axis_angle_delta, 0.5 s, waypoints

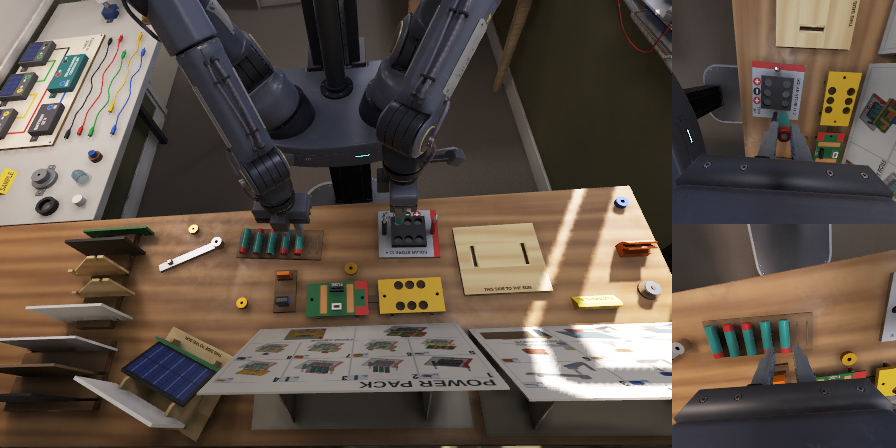R 389 -104 932, 0 0 -100, 8 100 0, 25. L 391 133 1009, 0 0 -100, 100 -3 0, 17. Base. Camera 787 77 1659, -49 -10 -87, 0 99 -11

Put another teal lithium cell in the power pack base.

right position: 0.3 0.1 -2.8
left position: 0.2 0.1 -3.9; rotation: -0.32 0.15 0.93 0.8; gripper: 0.0
